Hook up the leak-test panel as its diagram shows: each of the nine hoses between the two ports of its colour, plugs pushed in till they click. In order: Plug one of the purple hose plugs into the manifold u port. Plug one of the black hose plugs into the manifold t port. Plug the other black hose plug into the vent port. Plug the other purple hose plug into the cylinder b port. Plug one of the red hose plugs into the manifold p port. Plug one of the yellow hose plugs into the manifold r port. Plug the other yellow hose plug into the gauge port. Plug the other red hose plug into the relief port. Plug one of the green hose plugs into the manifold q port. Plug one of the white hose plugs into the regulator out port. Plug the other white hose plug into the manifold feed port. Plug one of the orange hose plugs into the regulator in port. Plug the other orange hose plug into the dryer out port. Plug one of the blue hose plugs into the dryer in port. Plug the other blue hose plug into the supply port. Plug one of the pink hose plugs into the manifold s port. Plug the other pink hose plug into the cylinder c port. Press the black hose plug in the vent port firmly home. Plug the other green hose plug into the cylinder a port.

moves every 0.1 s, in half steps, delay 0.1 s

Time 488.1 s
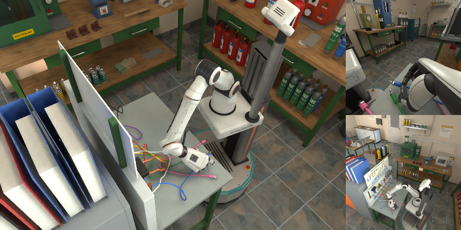C550 R552846460534583545580500440000t525559655i526579657m509564589r486561579l469560572e545718500

hold
hold
hold
hold
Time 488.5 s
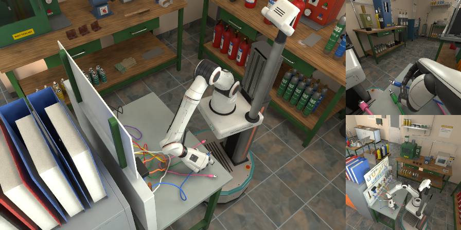C550 R552846460534583545580500440000t525559655i526579657m509564589r486561579l469560572e545718500

hold
hold
hold
hold
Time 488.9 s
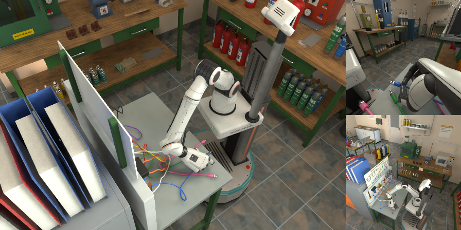C550 R552846460534583545580500440000t525559655i526579657m509564589r486561579l469560572e545718500

hold
hold
hold
hold
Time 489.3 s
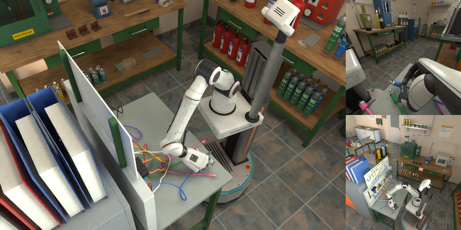C550 R552846460534583545580500440000t525559655i526579657m509564589r486561579l469560572e545718500

hold
hold
hold
hold
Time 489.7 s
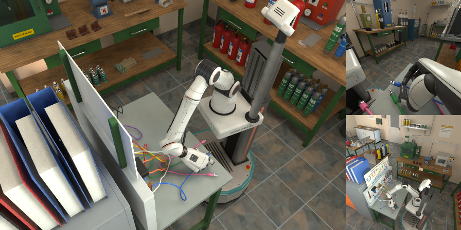C550 R552846460534583545580500440000t525559655i526579657m509564589r486561579l469560572e545718500

hold
hold
hold
hold
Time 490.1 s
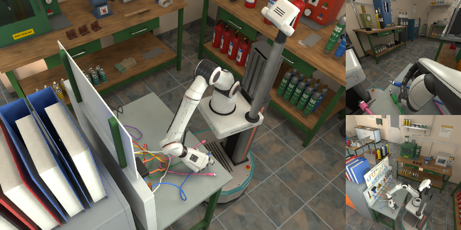C550 R552846460534583545580500440000t525559655i526579657m509564589r486561579l469560572e545718500

hold
hold
hold
hold
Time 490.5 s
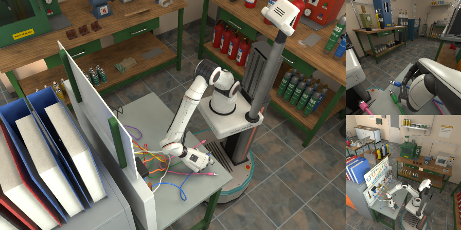C550 R552846460534583545580500440000t525559655i526579657m509564589r486561579l469560572e545718500

hold
hold
hold
hold
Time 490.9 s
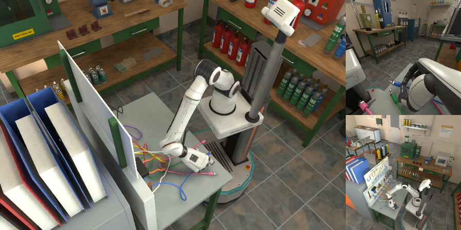C550 R552846460534583545580500440000t525559655i526579657m509564589r486561579l469560572e545718500

hold
hold
hold
hold
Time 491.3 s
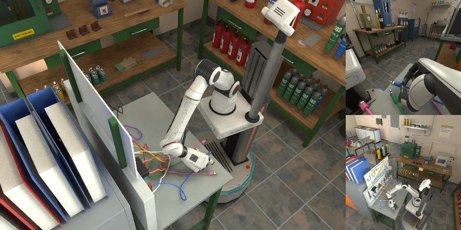C550 R552846460534583545580500440000t525559655i526579657m509564589r486561579l469560572e545718500

hold
hold
hold
hold
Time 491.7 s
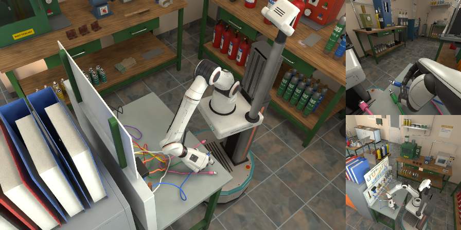C550 R552846460534583545580500440000t525559655i526579657m509564589r486561579l469560572e545718500

hold
hold
R502474502498500502500
R502448502497502504500
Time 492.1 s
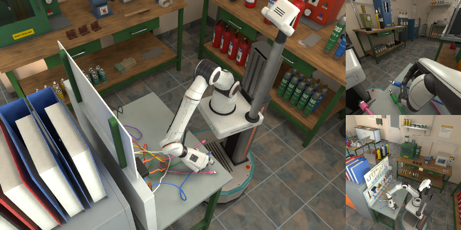C550 R552846460534583545580500440000t525559655i526579657m509564589r486561579l469560572e545718500

R500438500495512509500t501508496i502492496
R501440496492524513500t500507497i501493497
R503450490492530511500i501493496
R504462486492532511500t501509495i502491495
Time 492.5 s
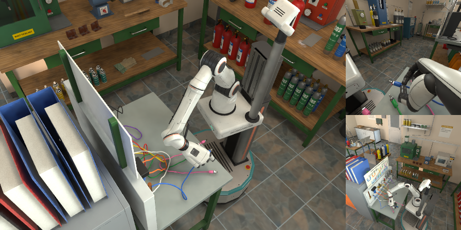C550 R552834458532587538574502432000t525559655i526579657m509564589r486561579l469560572e553709510

R500474482495534509500t501510494i502490494
R498476482495534509500t501512494i502488494
R496482481495534507500t501513493i502487493
R496484483495536505500t502514492i503486492
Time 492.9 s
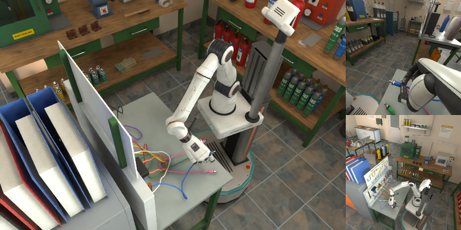C550 R552828453534590526554505416000t525559654i526579656m509564589r486561579l469560572e560702520

R494484483495536505500
R496484481495534505500
R496484481495534505500
R494484481497536504500
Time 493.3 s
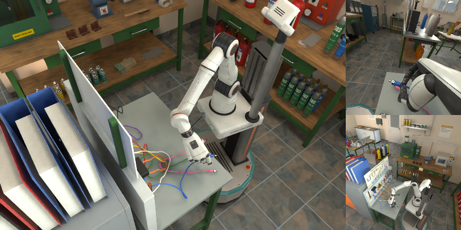C550 R551825448536592515529504404000t525559654i527579656m509564589r486561579l469560572e566699527

R494484483496536503500
R496484481496536503500
R496484481496536501500
R496484481496536499500
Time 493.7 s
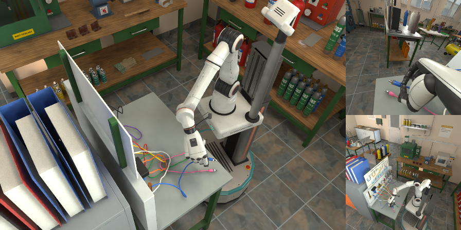C550 R550822443537593503502503400000t525559654i527579656m509564589r486561579l469560572e573697534

R496484481494536499500
R496482481494534499500
R496484481496534497500
R496484481494536497500
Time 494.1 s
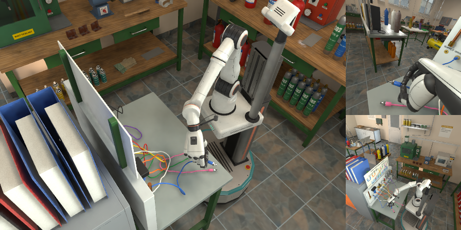C550 R549819438537592490474500403000t525559654i527579656m509564589r486561579l469560572e579695539

R496484481494536497500
R498482482495534495500
R497482479495534495500
R495482479494534497500
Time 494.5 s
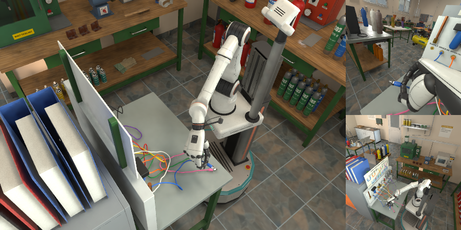C550 R548815432537590477449499414000t525559654i527579656m509564589r486561579l469560572e583695544

R492478471495528507500
R490476466498518518500
R491480475501508520500
R494486485502502516500
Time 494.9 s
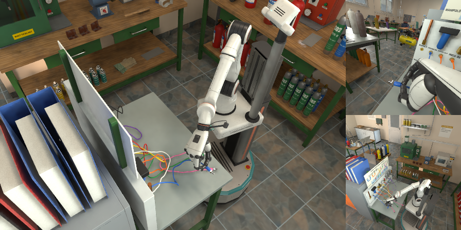C550 R546812425527591468433494426000t525559654i527579656m509564589r486561579l469560572e585695547

R495490491500498512500t502512493i502488493
R495492495501498510500t501511494i501489494
R495492493500498512500t501507497i501493497m500500499
R497490492500498512500t501506497i501494497
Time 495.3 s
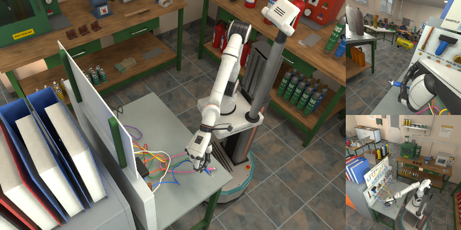C550 R544810423517593469434488426000t525559654i526579656m509564589r486561579l469560572e585695547

R495490489498498512500
R495492491501500510500
R497494494503500510500m500500501
R497494496503498510500
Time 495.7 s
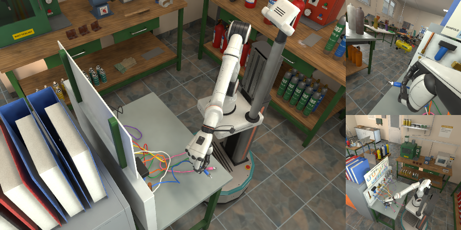C550 R543809420510595469436482425000t524559655i526579657m509564588r486561579l469560572e584695546

R495492495503498510500
R490490487502506512500
R481486477500516516500
R479488475496524512500t501508496i501492496
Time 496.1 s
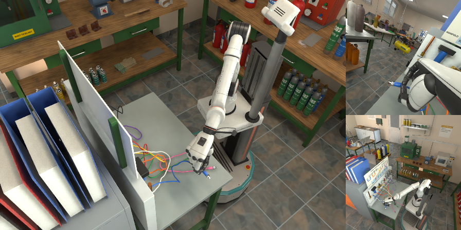C550 R541807418501596471437478426000t524559655i526579657m509564589r486561579l469560572e584695545

R482492482492528501500t502509495i502491495
R484492486491532495500t502511494i502490494
R483494490491532493500t502512494i503488494
R483496490489532492500t502514493i503487493
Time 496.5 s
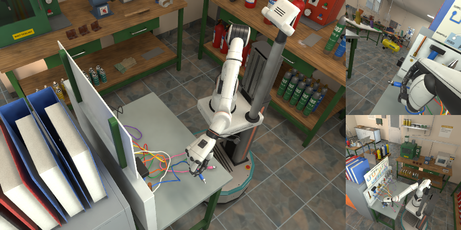C550 R536806413492594468423474441000t524559654i526579657m509564589r486561579l469560572e583695539

R485498490489532492500t502514492i502486492
R485496490491534495500t501514492
R483498490491534495500
R483498488491532493500
